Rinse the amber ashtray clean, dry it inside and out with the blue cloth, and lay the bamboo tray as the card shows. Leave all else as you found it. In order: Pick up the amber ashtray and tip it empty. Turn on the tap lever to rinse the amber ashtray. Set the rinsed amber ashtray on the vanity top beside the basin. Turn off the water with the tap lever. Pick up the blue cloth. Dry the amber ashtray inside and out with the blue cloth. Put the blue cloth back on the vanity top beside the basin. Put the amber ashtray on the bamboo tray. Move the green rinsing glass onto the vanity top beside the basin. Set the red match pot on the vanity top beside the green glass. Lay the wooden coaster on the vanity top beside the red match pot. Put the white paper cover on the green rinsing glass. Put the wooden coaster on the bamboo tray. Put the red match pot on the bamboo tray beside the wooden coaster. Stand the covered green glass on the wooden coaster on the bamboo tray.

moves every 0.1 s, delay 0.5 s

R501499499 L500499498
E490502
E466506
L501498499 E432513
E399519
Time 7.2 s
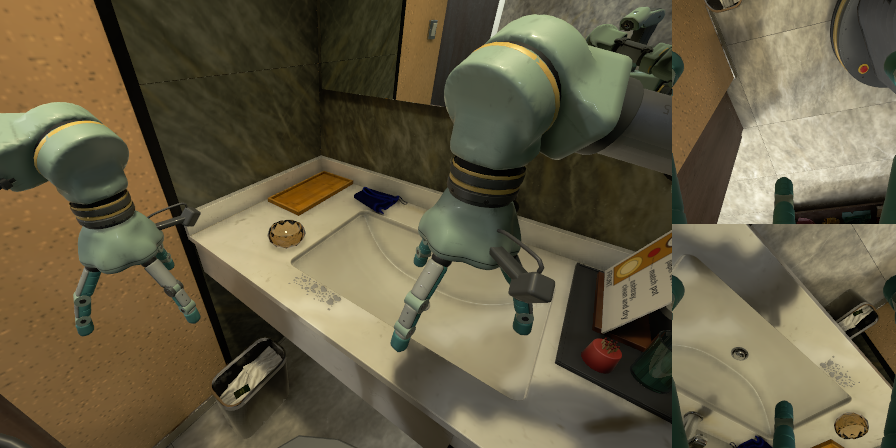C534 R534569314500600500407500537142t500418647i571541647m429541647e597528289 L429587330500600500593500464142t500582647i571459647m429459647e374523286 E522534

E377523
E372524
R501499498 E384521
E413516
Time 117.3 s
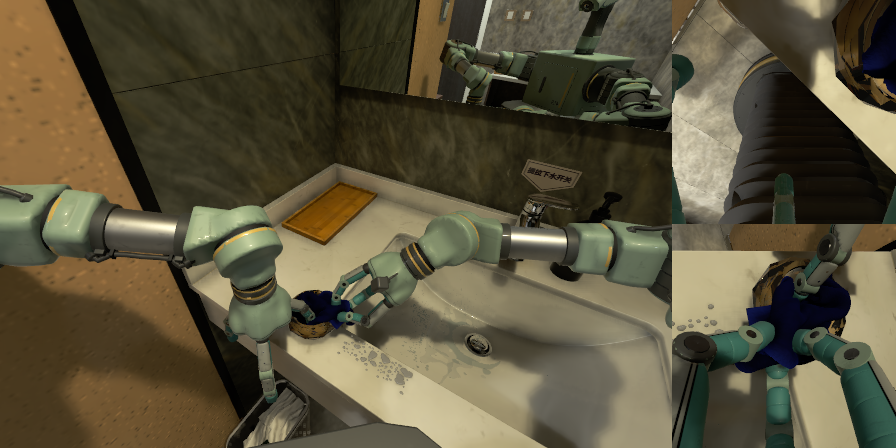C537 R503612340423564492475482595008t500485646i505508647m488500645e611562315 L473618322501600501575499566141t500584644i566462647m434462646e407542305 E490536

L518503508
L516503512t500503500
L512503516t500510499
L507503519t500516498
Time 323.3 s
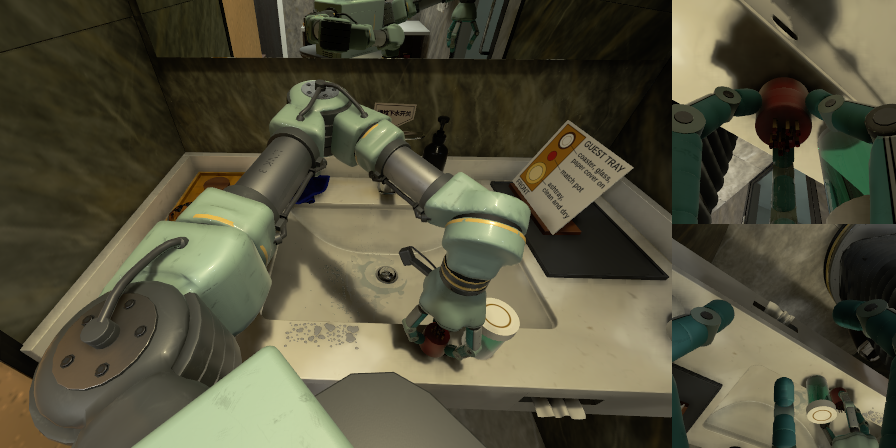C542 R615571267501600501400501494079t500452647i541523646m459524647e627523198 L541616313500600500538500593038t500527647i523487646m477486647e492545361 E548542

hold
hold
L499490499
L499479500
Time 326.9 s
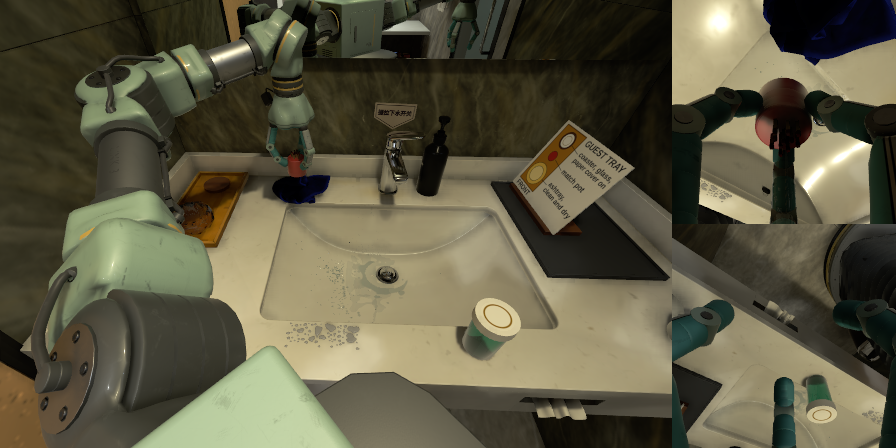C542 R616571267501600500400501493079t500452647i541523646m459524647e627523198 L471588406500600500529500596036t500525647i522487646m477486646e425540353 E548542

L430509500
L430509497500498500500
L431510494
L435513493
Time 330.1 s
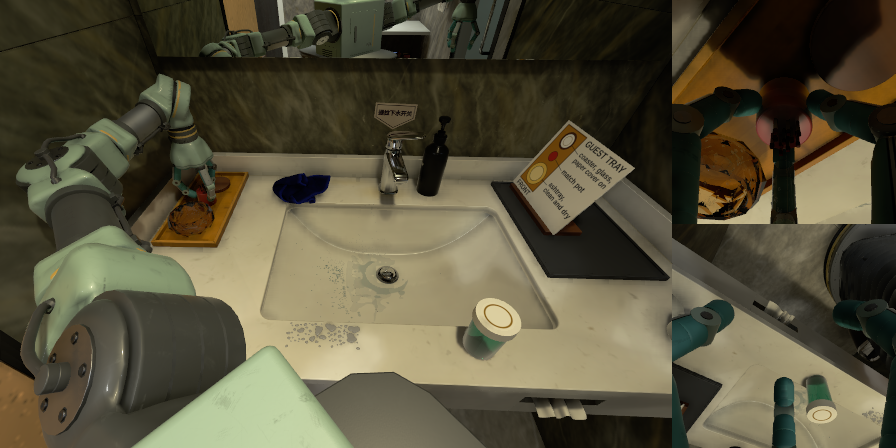C542 R616571267501600500400501494079t500452647i541523646m459524647e627524198 L413614410500600500525500597040t500528647i524486646m475485647e405561340 E548542

Li501499500
hold
hold
hold
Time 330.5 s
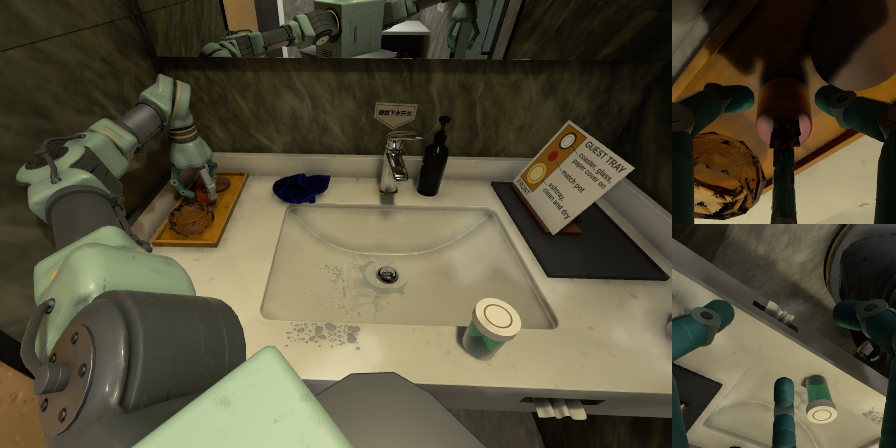C542 R616571267501600500400501494079t500452647i541523646m459524647e627524198 L413614410500600500525500597054t500535647i530483646m469482647e405561340 E548542

hold
L501498497
hold
hold
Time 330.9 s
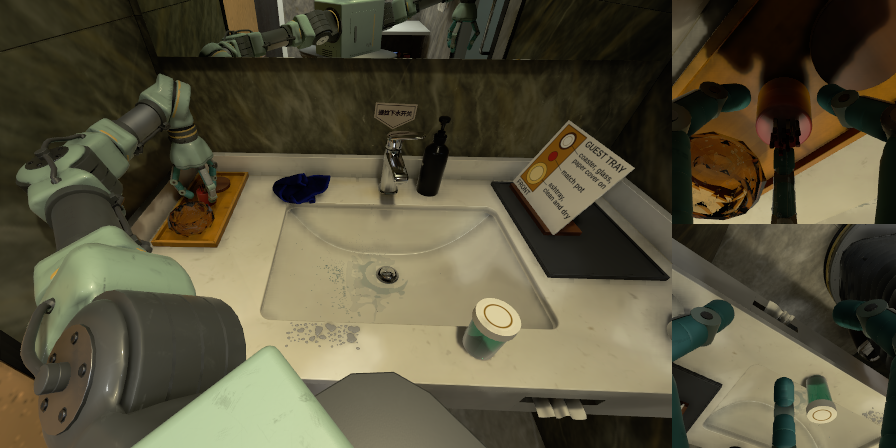C542 R616571267501600500400501493079t500452647i541523646m459524647e627524198 L413614410500600500525500597056t500536647i531482646m469482647e405561340 E548542

hold
hold
L500489498
L501479499500500499500t500504500i504498500m497498500
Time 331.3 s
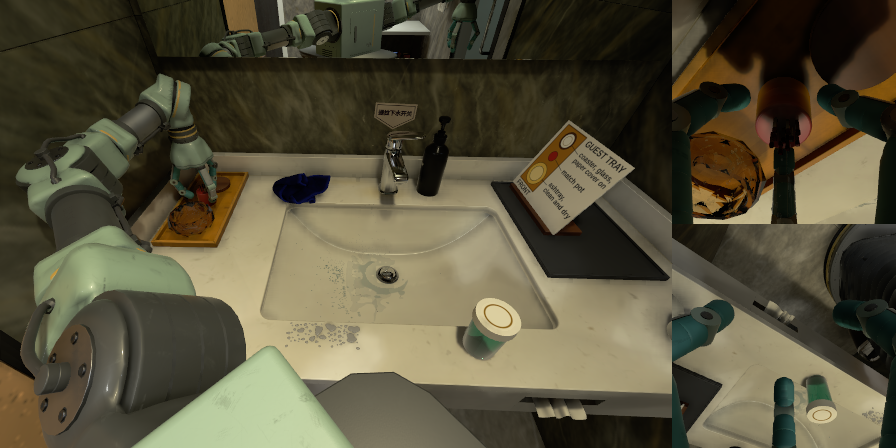C542 R616571267501600500400501493079t500452647i541523646m459524647e627524198 L414614409500600500525500597056t500536647i531482646m469482647e405561340 E548542

L508464500t500512500i511494500m490494500
L518455501t500512500i510494500
L536459503
L552470505
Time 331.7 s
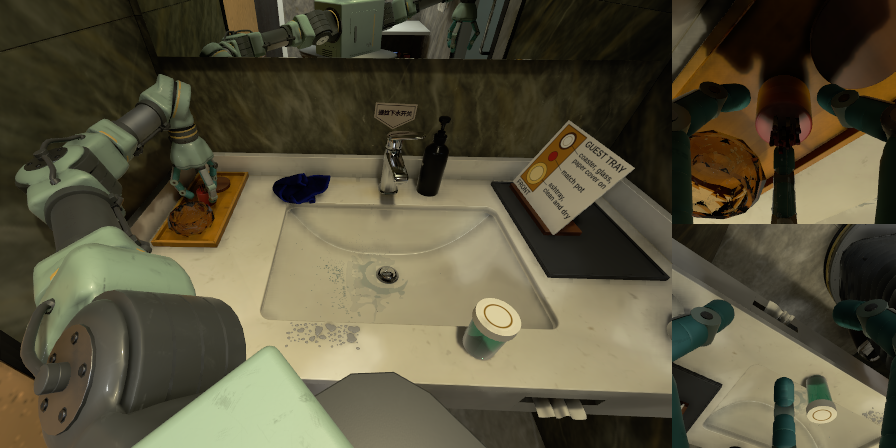C542 R616571267501600500400501493079t500452647i541523646m459524647e627524198 L414614409500600500525500597056t500536647i531482646m469482647e405561339 E548542

L563481506
L568486506
L569488503
L569487500
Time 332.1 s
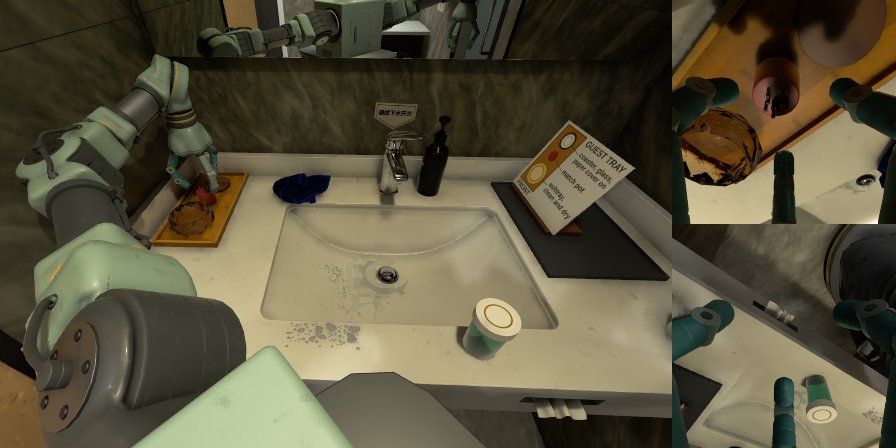C542 R616571267501600500400501493079t500452647i541523646m459524647e627524198 L418602410501600500525500597078t500547647i540477647m460477647e407557342 E548542

L569486497
L569486494
L569486490e532480515
L568486486e532481514
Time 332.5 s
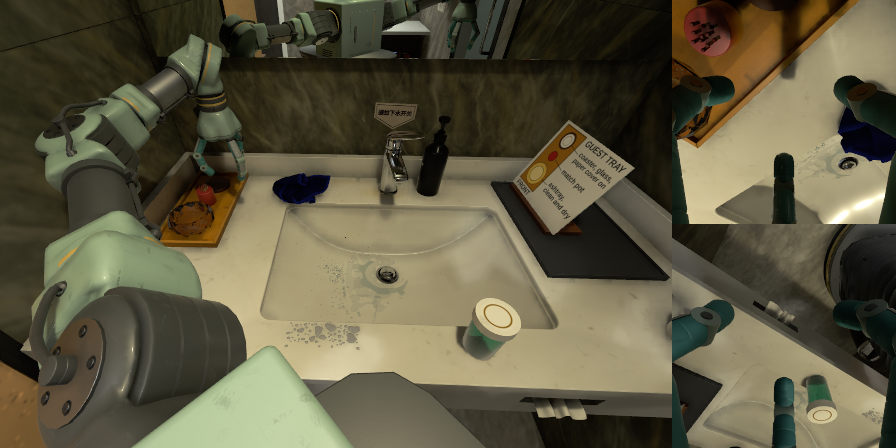C542 R616571267501600500400501494079t500452647i541523646m459524647e627524198 L439597413500600500525500597080t500548647i541476646m459476647e414551348 E548542

L567485483e532484513
L566485480e534486513
L565486477
L564486474
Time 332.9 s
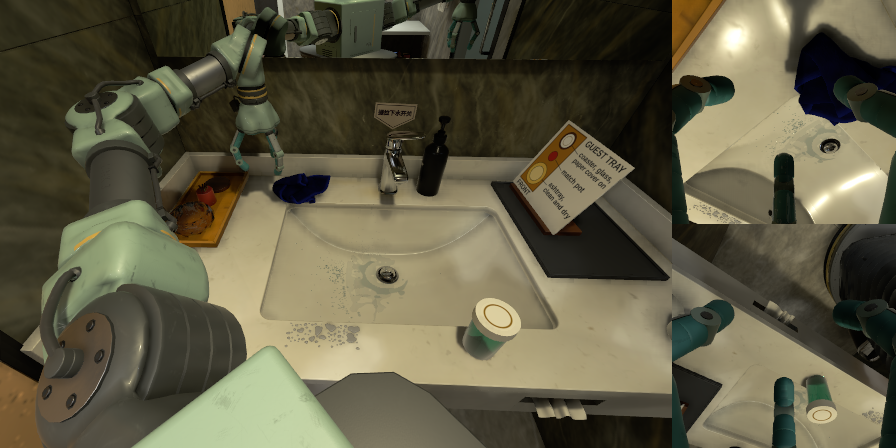C542 R616571267501600500400501494079t500452647i541523646m459524647e627523198 L462593412500600500525500597080t500548647i541476646m459476647e424545353 E548542

L564485472
L564486471
L563487469
L562490467
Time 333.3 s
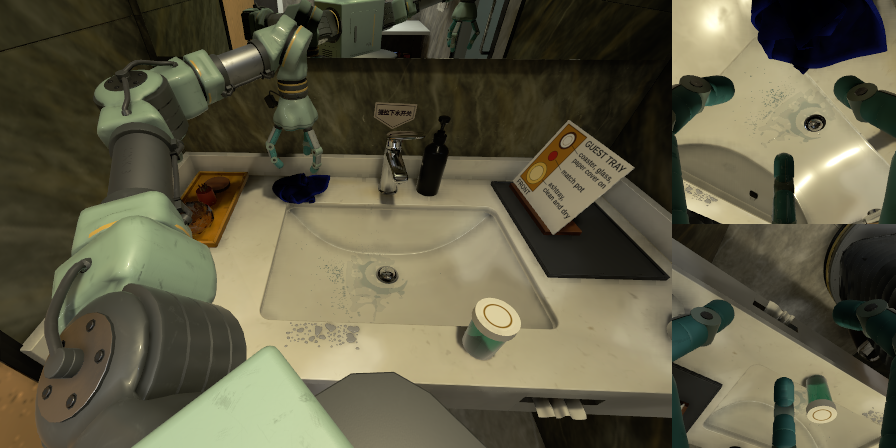C542 R616570267501600500400501494079t500452647i541523646m459524647e627523198 L483589407500600500525500597080t500548647i541476646m459476647e433540357 E548542

L560492463
L558495459
L554496455
L551498452
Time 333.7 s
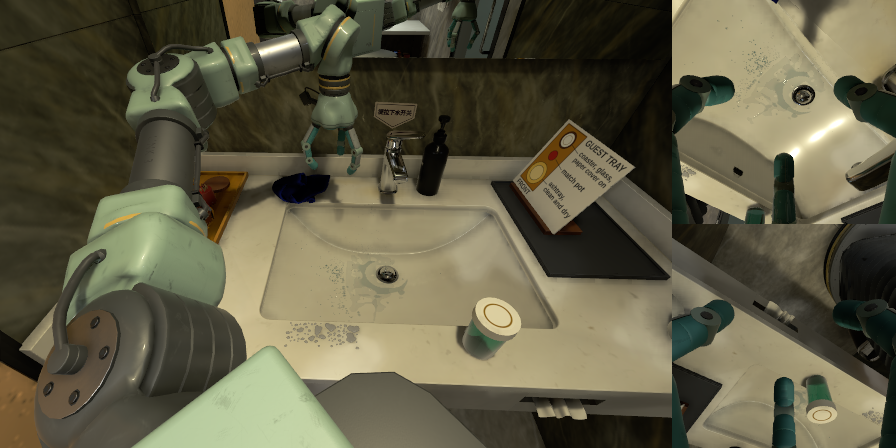C542 R616570267501600500400501494079t500452647i541523646m459524647e627523198 L504585398500600500525500597080t500548647i541476646m459476647e445536360 E548542

L548498449
L545499445
L541499442
L538500440
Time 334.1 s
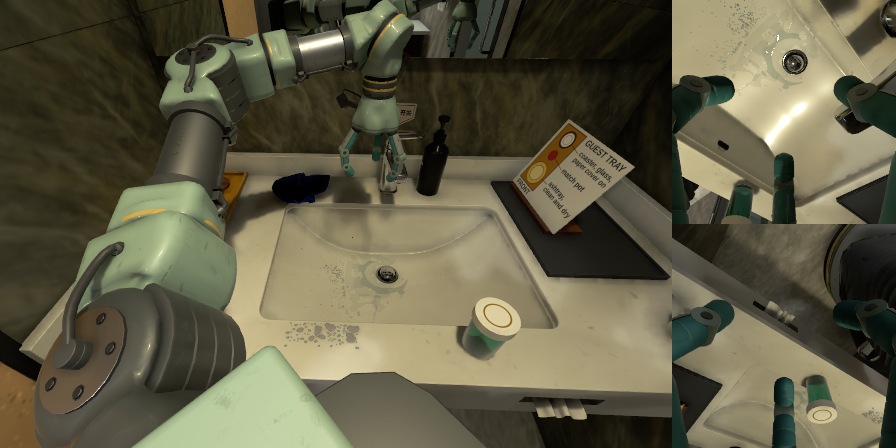C542 R615570267501600500400501493079t500452647i541523646m459524647e627523198 L523583386500600500525500597080t500548647i541476646m459476647e457534362 E548542

L535500438
L533500437
L530500436
L528500435
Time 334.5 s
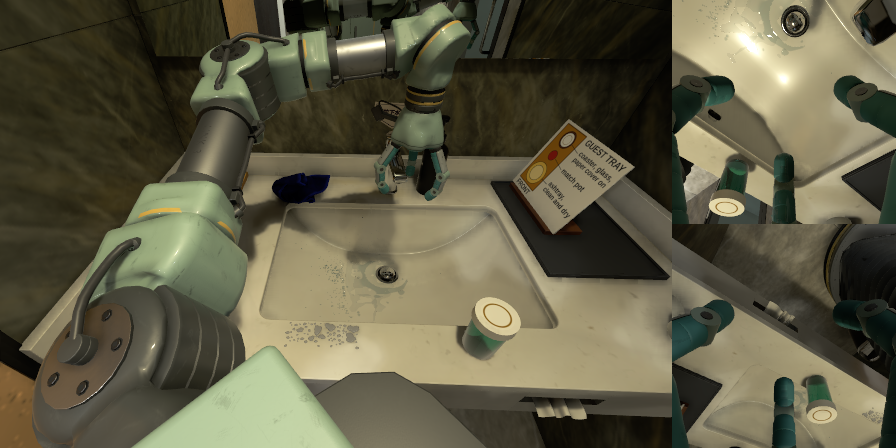C542 R615570267501600500400501493079t500452647i541523646m459524647e627523198 L539583370500600500525500597080t500548647i541476646m459476647e469533363 E548542

L524500434
L521501433
L516501432
L513501434
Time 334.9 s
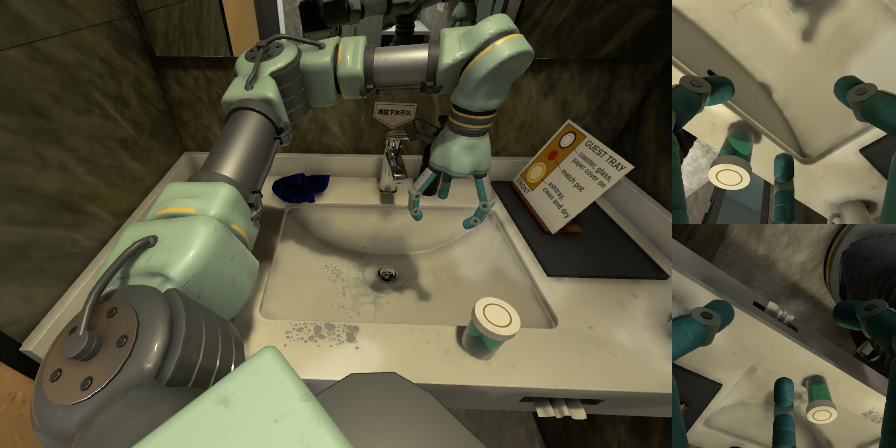C542 R615570267501600500400501493079t500452647i541523646m459524647e627523198 L550583350501600500525499597080t500548647i541476646m459476647e481533362 E548542

L508500445
L505500459
L502499476
hold
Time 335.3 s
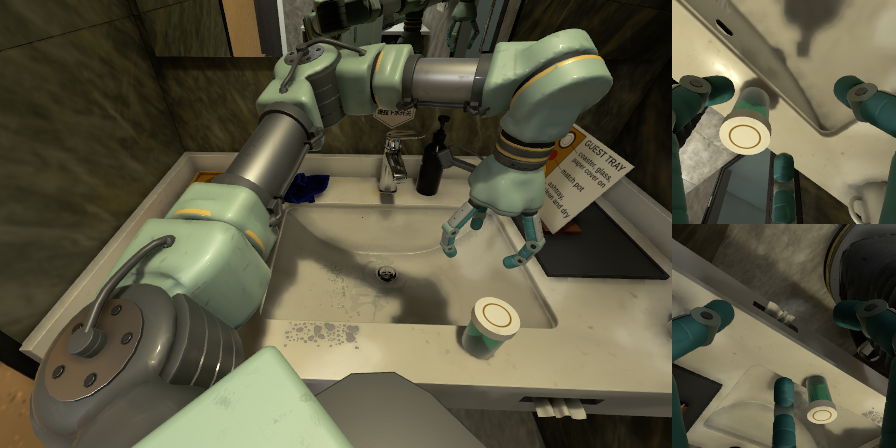C542 R615570267501600500400501494079t500452647i541523646m459524647e626523198 L558584329501600501525499597080t500548647i541476646m459476647e495534359 E548542

hold
hold
hold
hold
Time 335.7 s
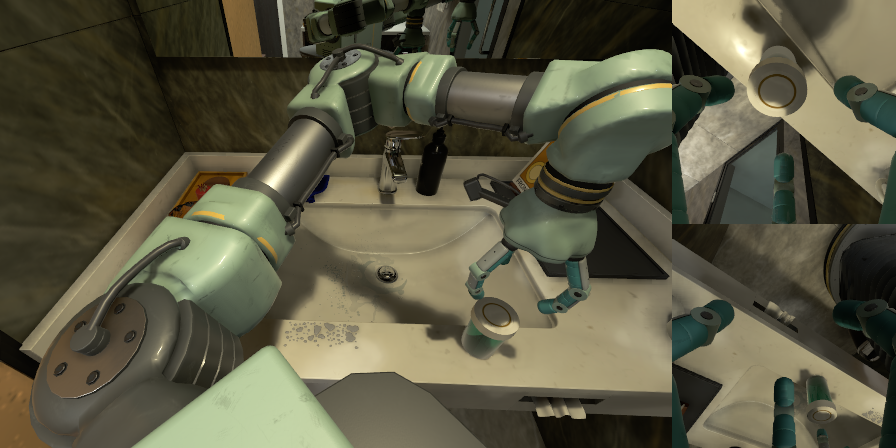C542 R615570267501600501400501493079t500452647i541523646m459524647e626523198 L561584314501600500525499597080t500548647i541476646m459476647e504534355 E548542

hold
L498500501
hold
hold
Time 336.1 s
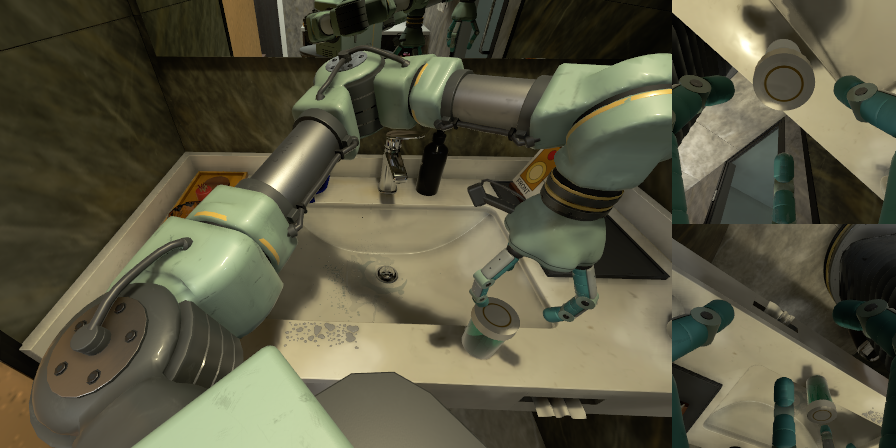C542 R615570267501600501400501493079t500452647i541523646m459524647e626523198 L561584313501600500525500597080t500548647i541476646m459476647e505535355 E548542

hold
hold
L499503499500500501500
L499509499
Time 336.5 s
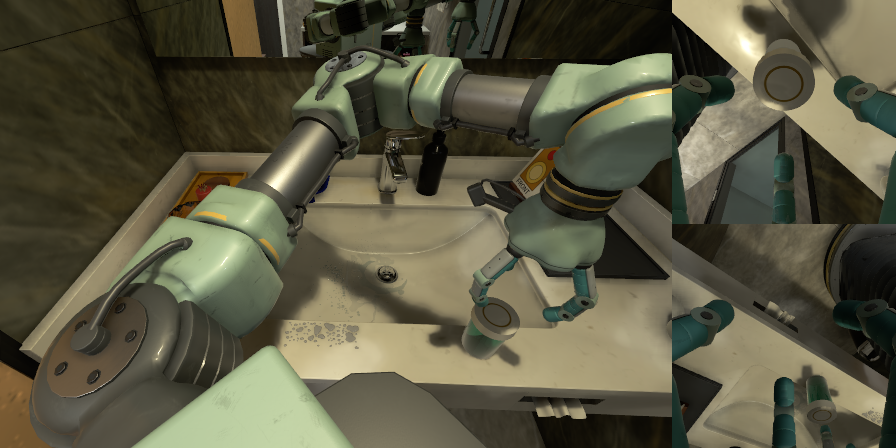C542 R615570267501600501400501493079t500452647i541523646m459524647e626523198 L561585313501600500525500597080t500548647i541476646m459476647e505535355 E548542

L499520499
L499528499
L499529499
L499527499
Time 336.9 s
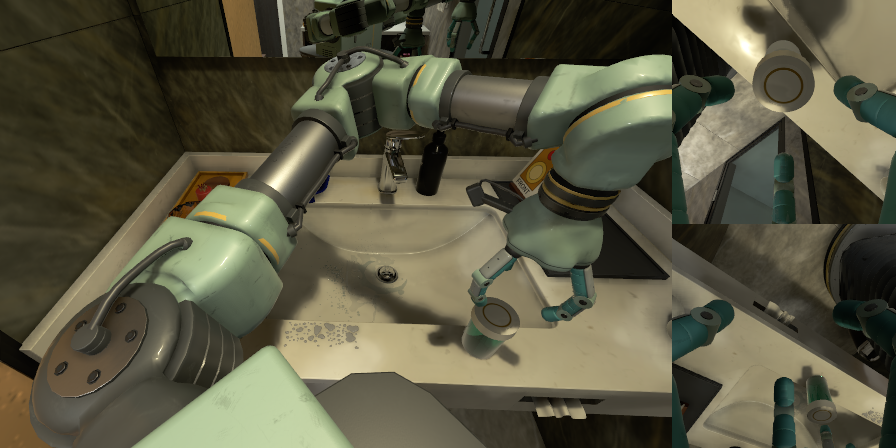C542 R615570267501600501400501494079t500452647i541523646m459524647e626523198 L560585313501600500525500597080t500548647i541476646m459476647e505535355 E548542

L499523500500500500500
L498522500
L498521500
L499521499
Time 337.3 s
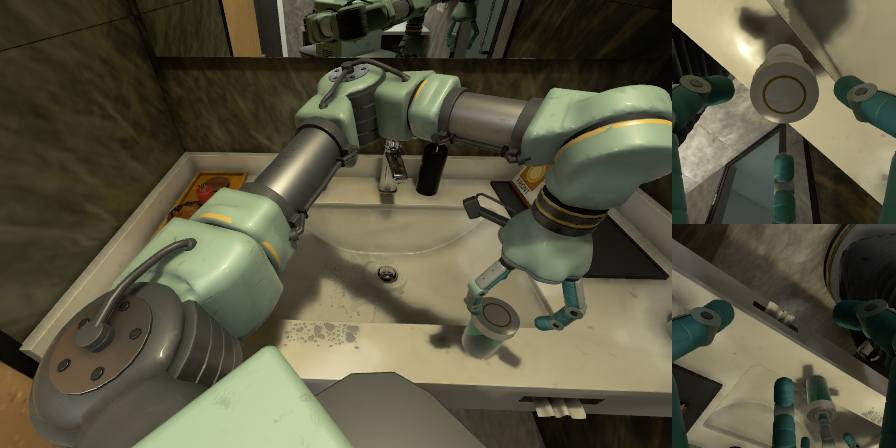C542 R615570267501600501400501494079t500452647i541523646m459524647e626523198 L560593313500600500525500597080t500548647i541476646m459476647e505540356 E548542

L499520499
L499519499
L499515500
L499511500
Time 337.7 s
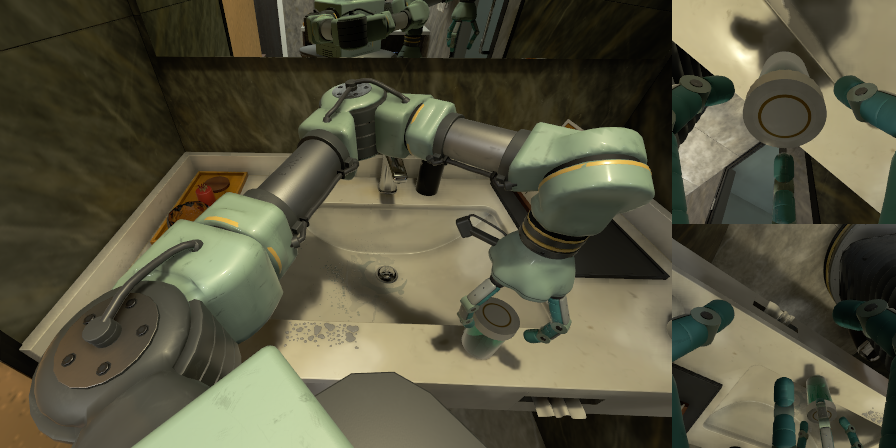C542 R615570267501600501400501494079t500452647i541523646m459524647e626523198 L560600313500600500525500597080t500548647i541476646m459476647e506545356 E548542

L499506500
hold
hold
Lt500496500i496502500m504502500
